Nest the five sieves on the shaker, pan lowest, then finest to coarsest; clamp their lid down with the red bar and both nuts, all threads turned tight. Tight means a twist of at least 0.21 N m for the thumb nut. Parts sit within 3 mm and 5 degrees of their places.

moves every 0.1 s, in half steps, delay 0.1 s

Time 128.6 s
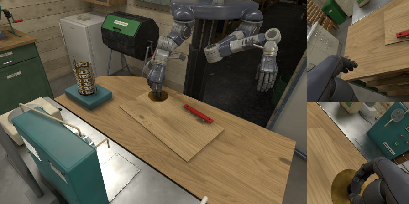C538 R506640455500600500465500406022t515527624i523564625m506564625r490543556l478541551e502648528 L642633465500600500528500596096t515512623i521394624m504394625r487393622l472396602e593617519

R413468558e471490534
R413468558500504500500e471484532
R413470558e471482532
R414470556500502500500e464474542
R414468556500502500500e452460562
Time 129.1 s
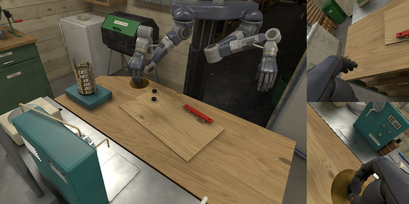C538 R482631471500600500463500407022t515527624i523564625m506564625r490543556l478541551e493644539 L642633465500600500528500596096t515512623i521394624m504394625r487393622l472396602e593617519

R413468558502504501500e456456565
R413470558e467464550
R414470556499502502500e476470536
R414468556499504502500
R414468556
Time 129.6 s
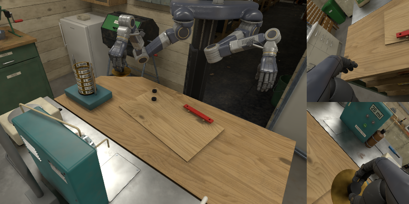C538 R457623486500600500460500408022t515527624i523564625m506564625r490543556l478541551e484633552 L642633465500600500528500596096t515512623i521394624m504394625r487393622l472396602e593617519

R414470556500502500500
R414470556500502500500
R411472553499504502500
R407476545499504502500
R404480531
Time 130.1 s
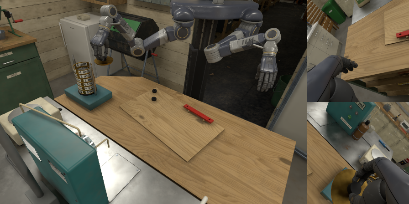C538 R431615500500600500457500409022t515527624i523564625m506564625r490543556l478541551e478621556 L642633465500600500528500596096t515512623i521394624m504394625r487393622l472396602e593617519

R402484514500504500500
R409494487
R426508463501504503500
R450520456
R473526469
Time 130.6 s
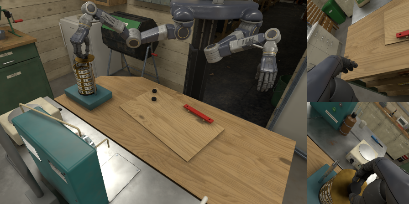C538 R409615496501600500455501411022t515527624i523564625m506564625r490543556l478541551e474606549 L642633465500600500528500596096t515512623i521394624m504394625r487393622l472396602e593617519

R489522483499502502500
R499512496
Rt501526491
R504500501499500502500
hold
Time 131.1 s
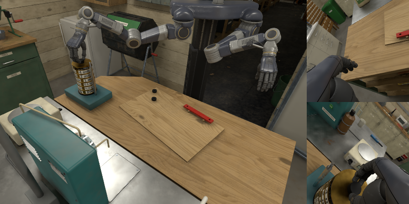C538 R407618494500600500454500411022t515527624i523564625m506564625r490543556l478541551e474607547 L642633465500600500528500596096t515512623i521394624m504394625r487393622l472396602e593617519

hold
hold
R504498501
hold
R506498502
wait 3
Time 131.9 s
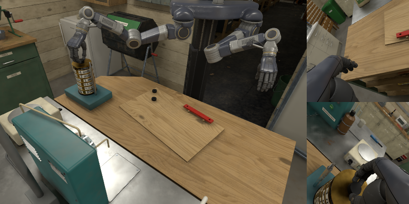C538 R407618494500600500454500411022t515527624i523564625m506564625r490543556l478541551e475607548 L642633465500600500528500596096t515512623i521394624m504394625r487393622l472396602e593617519

R502502501
R502506501502500501500
R502510501
R503512503
R503514503
R501514503
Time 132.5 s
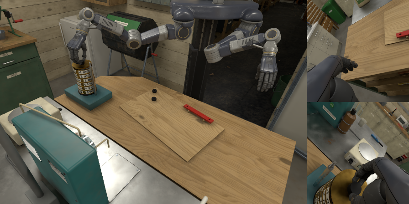C538 R407621494500600501455501411022t515527624i523564625m506564625r490543556l478541551e475609548 L642633465500600500528500596096t515512623i521394624m504394625r487393622l472396602e593617519

R504510501
R506506502
hold
hold
hold
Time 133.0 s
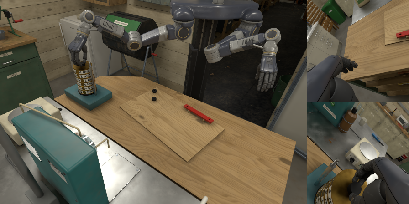C538 R407623494499600501454500411022t515527624i523564625m506564625r490543556l478541551e475611548 L642633465500600500528500596096t515512623i521394624m504394625r487393622l472396602e593617519

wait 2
R502502501t501514496i499493498m500493497
Rt500499500i500499500m500499500
Rt500499500i500502500m500501500
Rt500498500i500503500m500503500
Rt500497500i500504500m500504500
Rt500493500i500508500m500510500r500499502l500499501
Rt500492500i500509500m500510500r500496503l501498505
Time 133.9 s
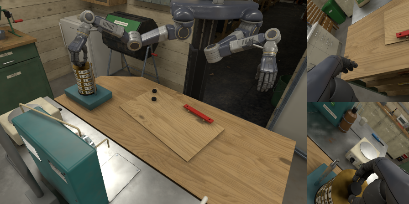C538 R407623494500600501454501411032t515522624i523569625m506569625r490543556l478541551e475611548 L642633465500600500528500596096t515512623i521394624m504394625r487393622l472396602e593617519

Rt500495500r500499505l500499504
Rr500499504l500499503
Rr499501505l500500502
Rr500499505
Rr500499505l501500502
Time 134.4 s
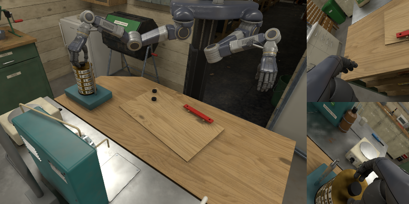C538 R407623494499600501454501411044t514517624i523576625m506577625r490541563l478539556e475611548 L642633465500600500528500596096t515512623i521394624m504394625r487393622l472396602e593617519

Rr500500502
Rr500500501l500500502
Rl500500502
R504490501
R504472501
R515458493l500500501
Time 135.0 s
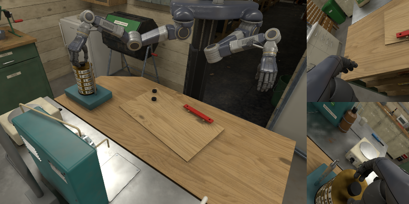C538 R408621493499600501454501411044t514517624i523576625m506577625r490540566l478539559e475609547 L642633465500600500528500596096t515512623i521394624m504394625r487393622l472396602e593617519

R533448478500502500500
R553448464500504500500
R572458454500506500500e501506490
R588476451500506500500
R598496459498504499500
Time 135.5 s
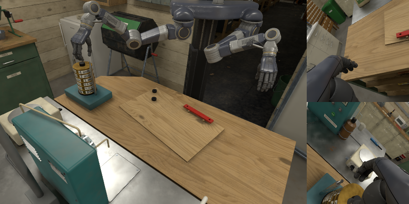C538 R423608483499600501451500413044t514517624i523576625m506577625r490540566l478539560e475609544 L642633465500600500528500596096t515512623i521394624m504394625r487393622l472396602e593617519

R603514467498504499500
R603526473501506498500
R602530477501506498500
R603534480501506498500e521548495
R603534480499506497500
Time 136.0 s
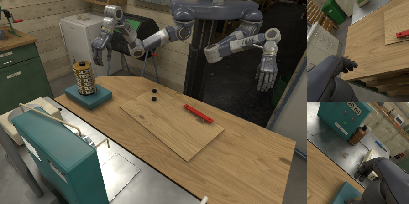C538 R449614476499600500447500415044t514517624i523576625m506577625r490540566l478539560e480624542 L642633465500600500528500596096t515512623i521394624m504394625r487393622l472396602e593617519

R602534481498506499500e518536498
R602534481500506500500e506516513
R600534481501508498500e495498520
R601536479499508497500e489486517
R603536480498506499500e488478509
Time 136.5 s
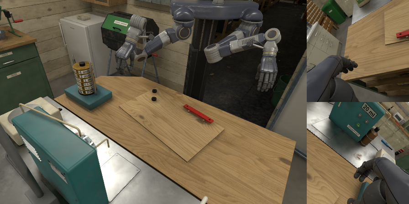C538 R477623470499600500441500419044t514517624i523576625m506577625r490540566l478539560e482628544 L642633465500600500528500596096t515512623i521394624m504394625r487393622l472396602e593617519

R602534481501506498500e484464496
R603534480501506498500e480452484
R601534479499506497500e484446469
R601536479499508497500e490440452
R603536480500508500500e493434436
